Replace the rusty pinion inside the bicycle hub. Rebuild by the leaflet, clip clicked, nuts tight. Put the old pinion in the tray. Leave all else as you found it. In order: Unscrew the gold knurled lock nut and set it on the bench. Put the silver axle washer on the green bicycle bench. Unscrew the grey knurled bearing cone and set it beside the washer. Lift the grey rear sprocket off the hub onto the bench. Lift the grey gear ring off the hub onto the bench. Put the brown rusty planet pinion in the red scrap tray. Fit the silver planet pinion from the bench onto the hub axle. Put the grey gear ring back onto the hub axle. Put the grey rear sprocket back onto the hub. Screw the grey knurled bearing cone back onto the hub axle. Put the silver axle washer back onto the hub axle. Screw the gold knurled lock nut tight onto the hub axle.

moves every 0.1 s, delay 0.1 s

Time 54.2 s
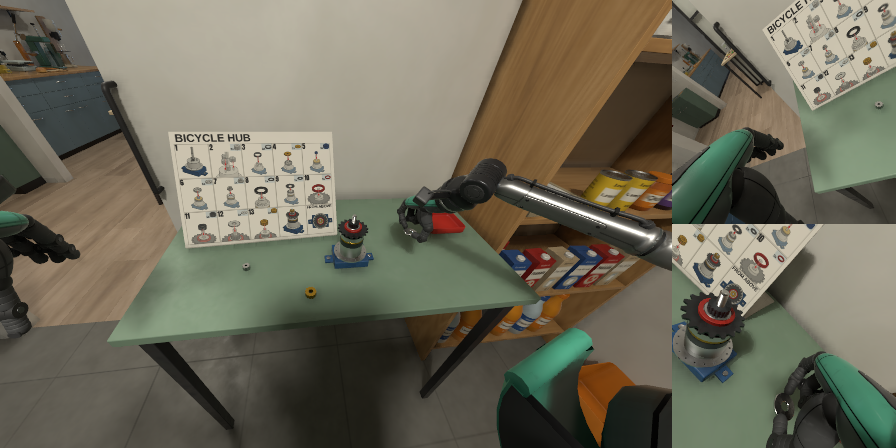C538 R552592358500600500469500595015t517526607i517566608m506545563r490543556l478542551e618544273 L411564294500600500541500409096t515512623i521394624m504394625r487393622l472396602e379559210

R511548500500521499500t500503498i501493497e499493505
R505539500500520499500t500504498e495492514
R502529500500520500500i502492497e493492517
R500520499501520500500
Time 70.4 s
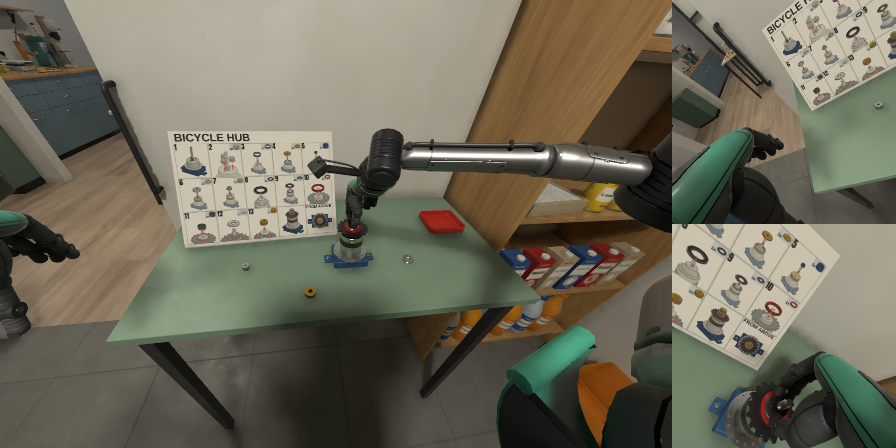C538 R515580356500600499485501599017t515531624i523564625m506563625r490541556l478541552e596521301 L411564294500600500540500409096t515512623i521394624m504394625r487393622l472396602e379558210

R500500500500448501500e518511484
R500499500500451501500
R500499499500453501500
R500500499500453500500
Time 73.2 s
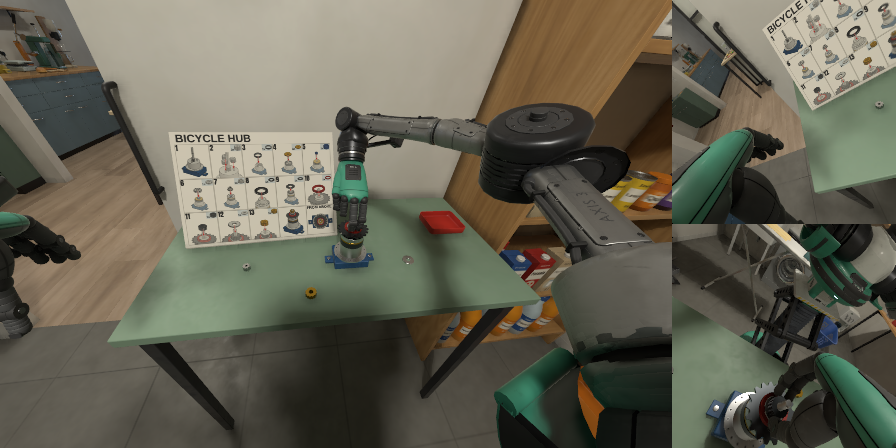C538 R515581357500600500490500400024t515527624i524566625m506565625r490543556l478542551e560523317 L411565294500600499541499409096t515512623i521394624m504394625r487393622l472396602e380558210

R501500499500558500500
R501499500500558501500m500501500r500499502l500499501e558508479
R501498500501558501500m500502500l500499504
R501499500501559501500i500501500r500498506l500499503
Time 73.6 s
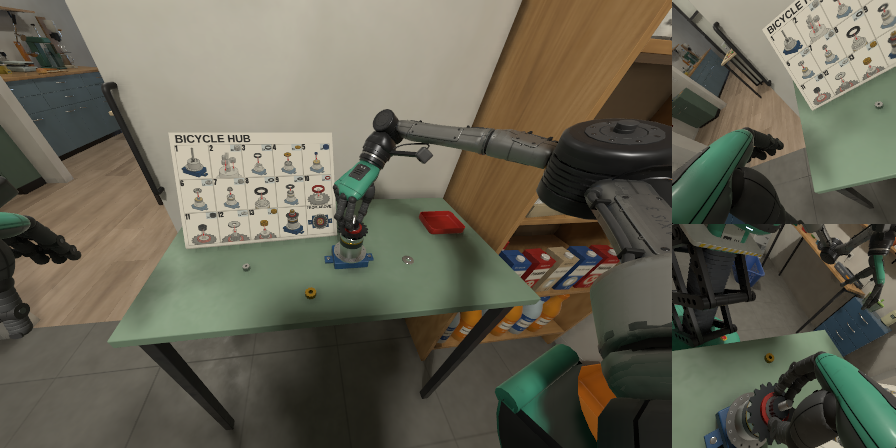C538 R515581357501600500421500438025t515526624i524567625m506566625r490542557l478541552e580524312 L411565294500600499541499409096t515512623i521394624m504394625r487393622l472396602e379558210

R500499499501558500500r500499504l501499505
R500499499500557501500l501500503
R499499499501553501500r500500502l500500503e528501475
R499499499501550501500r500500502l500500502
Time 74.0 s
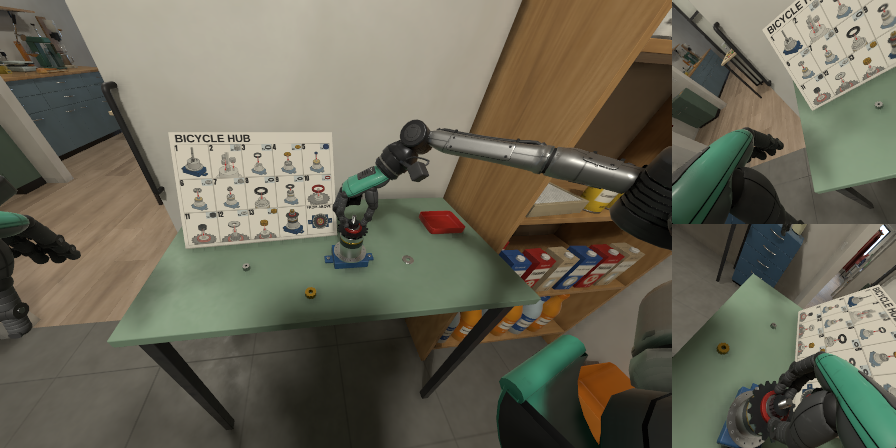C538 R516581357501600499401501514026t515526624i524568625m506568625r490541562l478540557e598526301 L411565294500600500541500409096t515512623i521394624m504394625r487393622l472396602e379558210

R498499499501547501500r500500502
R498499500501546500500r500500502e508507494
R499499500501546500500r500500502l501500501e501509502
R500500500501550500500
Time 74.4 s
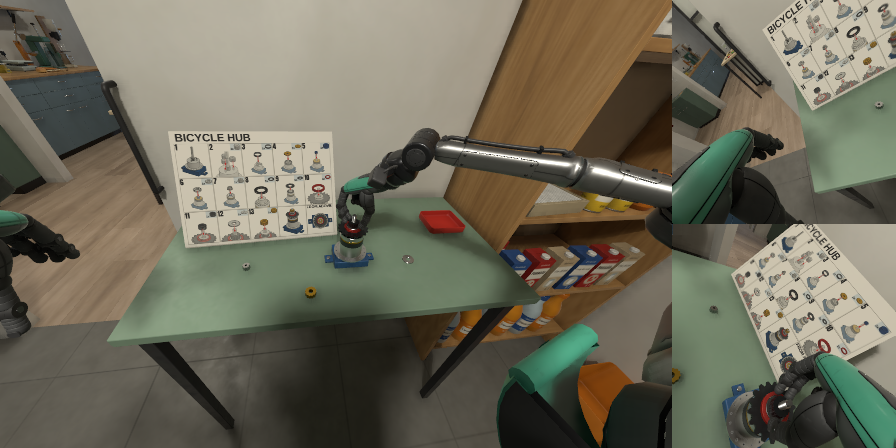C538 R515580356500600499430501572026t515526624i524568625m506568625r490540565l478540558e604526295 L411564294500600500541500409096t515512623i521394624m504394625r487393622l472396602e379558210

R499499500501553500500l500499501
R498500500501556499500
R498499501501557499500e460480528
R499499501501558499500l501500500
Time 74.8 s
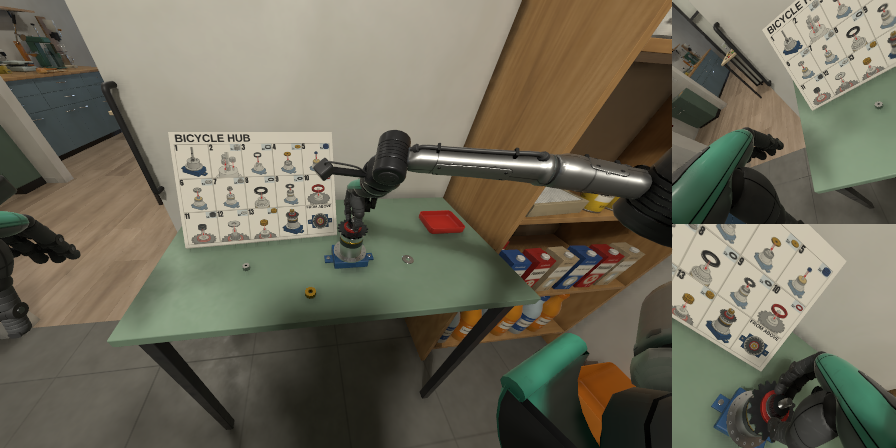C538 R515581356499600499498501600026t515526624i524568625m506568625r490540566l478539560e598526300 L411564294500600500541500409096t515512623i521394624m504394625r487393622l472396602e379558210

R500499500500558498500e449480526
R500500499500557498500e446484523
R500499500500557498500
R500500500499558499500e451494515
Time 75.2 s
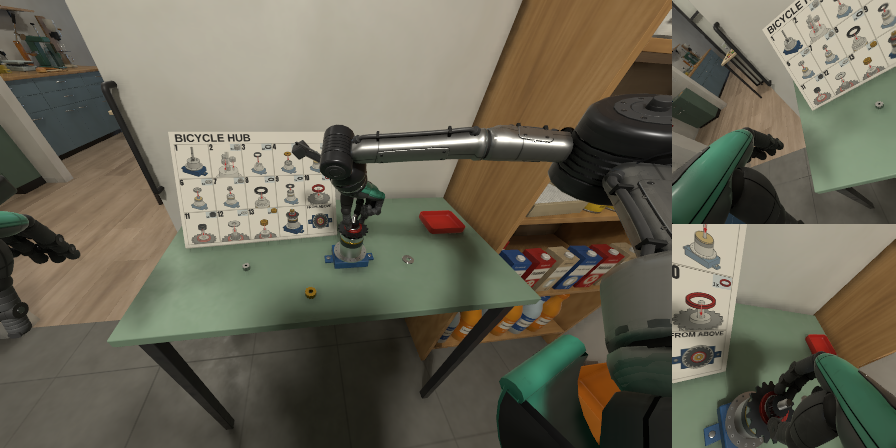C538 R515580356499600500570500571026t515526624i524568625m506568625r490541566l479539560e580518310 L411564294500600499541500409096t515512623i521394624m504394625r487393622l472396602e379558210

R500499499499558499500e455489509
R500499499500557499500e458488505
R500499499500555499500e465493503
R500500500499537499500
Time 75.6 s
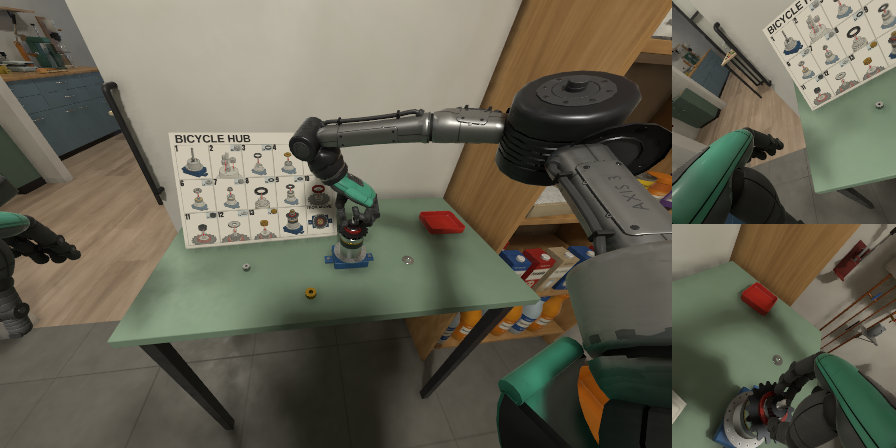C538 R515581356500600500600500498026t515526624i524568625m506568625r490541566l479539560e562515315 L411565294500600500541500409096t515512623i521394624m504394625r487393622l472396602e379558210

R500499501499516500500
R501500500
hold
hold
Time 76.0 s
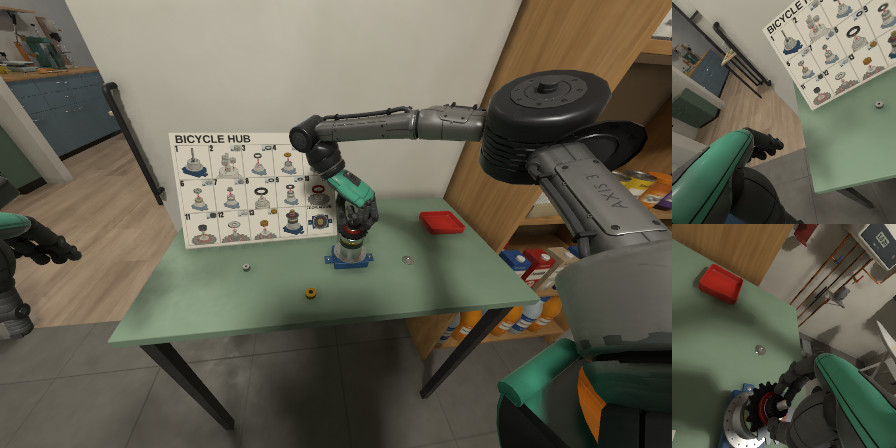C537 R515581357500600499597500474026t515526624i524568625m506568625r490541566l479539560e556515316 L411565294500600499541500409096t515512623i521394624m504394625r487393622l472396602e379558210

hold
R500500500500499500500t500505500i500496500m500496500
hold
R500500500501499500500t500502500i500496500m500496500
R500500500501498500500t500499499i500496500m500496500
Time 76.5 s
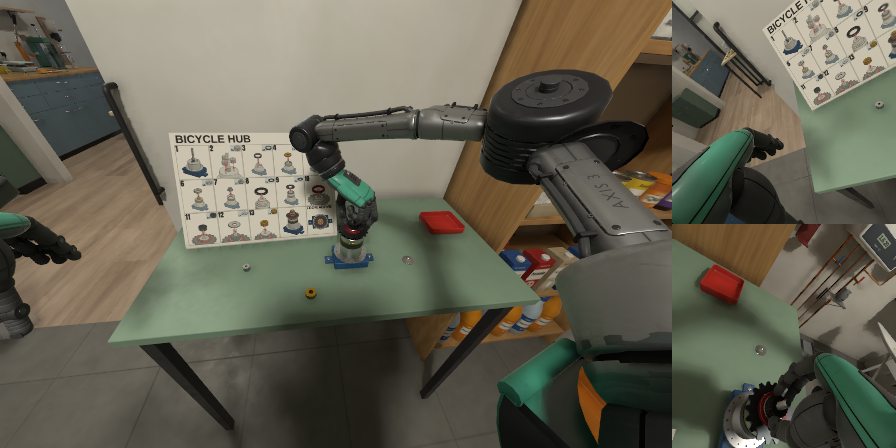C537 R515581357500600499597500475022t515528625i524565625m506565625r490541566l479539560e556515316 L411565294500600499541500409096t515512623i521394624m504394625r487393622l472396602e379558210

R500500500500497500500i500501500m500496500e498496499
R500500500500496500500t501507499i499499500m500499500
R500499500500491500500t502516496i499495498m500497498r500500498l500500498
R500499500500483500500t502517496i499493498m500495497r500500497
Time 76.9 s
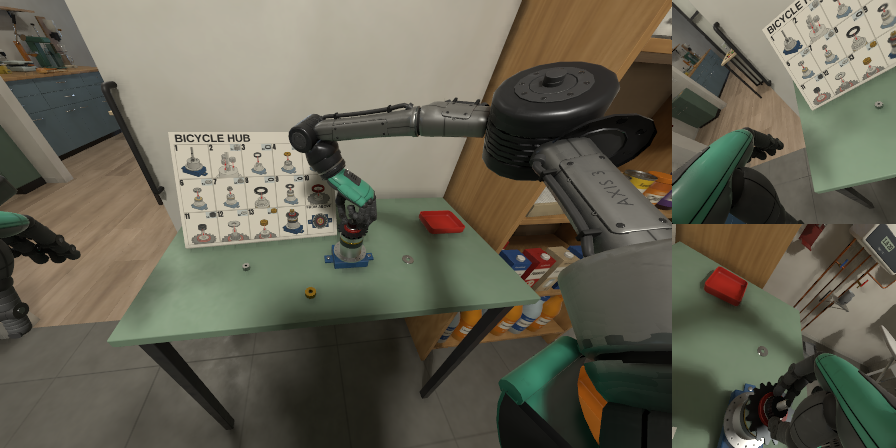C538 R515580357500600500598500479021t515528624i524564625m506562625r490541566l479539560e556513315 L411564294500600499541500409096t515512623i521394624m504394625r487393622l472396602e379558210

R500500500500467500500i499493498r500500497l501500497
R501499500500452500500t501514496i499492498m500494498r500500497e525489492
R501499500500445500500t501515496r500500497l501501497
R500499500500443500500t501517495i498491497m500492497r500500497
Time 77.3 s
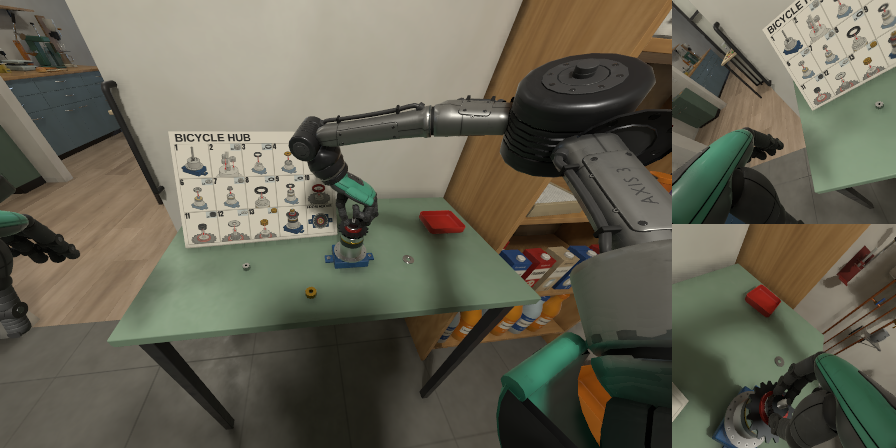C538 R515580357500600500598500522018t515530624i524564625m506563625r490540562l479539557e563511313 L411564294500600500541500409096t515512623i521394624m504394625r487393622l472396602e380558210

R500500500500443500500t501520494i498490497m500491496r500500497l500500498
R500500500500443500500t501520493r500501497l500500498
R499500500500443500500l500500498e554527483
R499500500500443500500r500501498l500501498
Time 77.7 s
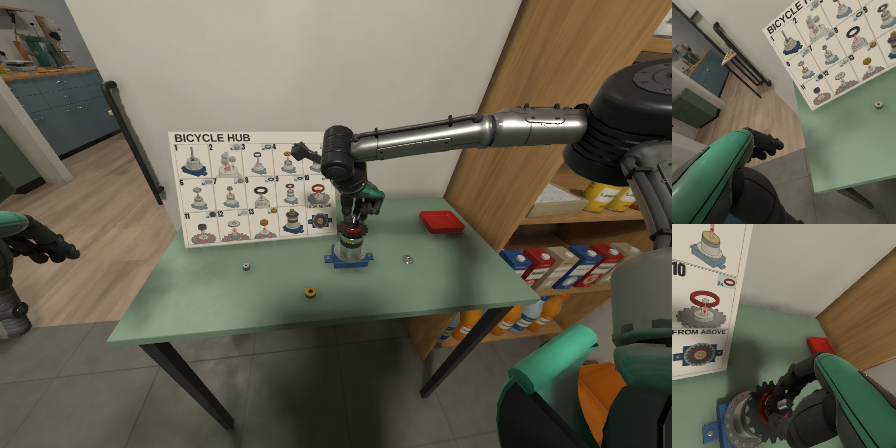C538 R515580356500600499543500590017t515531624i524564625m506562625r490541558l479540553e586515306 L411564294500600500540500409096t515512623i521394624m504394625r487393622l472396602e379558210

R500500500500443501500
R500499500500443501500
R500500500500446501500r499501499l500501499
R500500500500448501500
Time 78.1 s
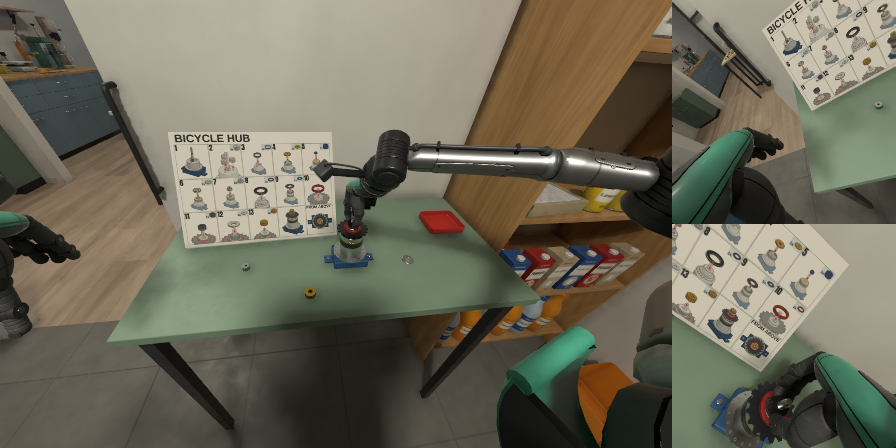C538 R515581356501600499475501597017t515531624i524564625m506563625r490541557l479541552e599524299 L411565294500600500541500409096t515512623i521394624m504394625r487393622l472396602e379558210

R500500499500451500500e509506491
R499499499500453500500
R499499499500453500500
R500499499500451501500e489509513 Le500499500
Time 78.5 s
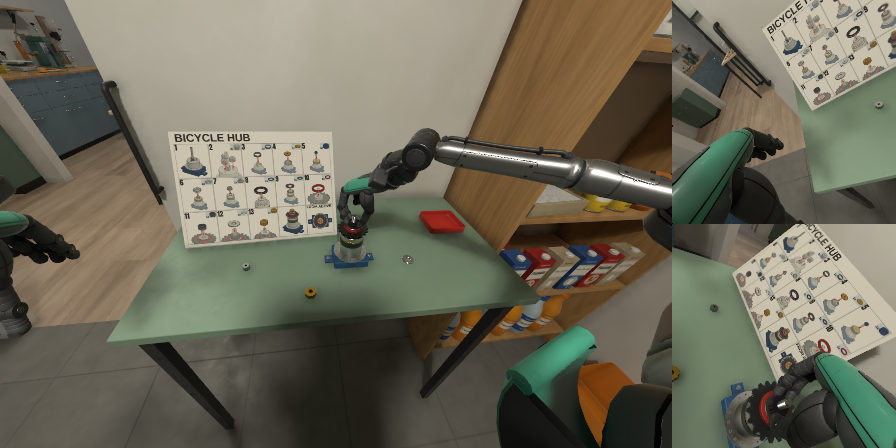C538 R515580356501600500419501558017t515531624i524563625m506563625r490542556l478542551e604527295 L411564294500600499541500409096t515512623i521394624m504394625r487393622l472396602e379558210

R500499499500450501500
R500500499500447501500
R499499499500444500500
R500499499500443500500
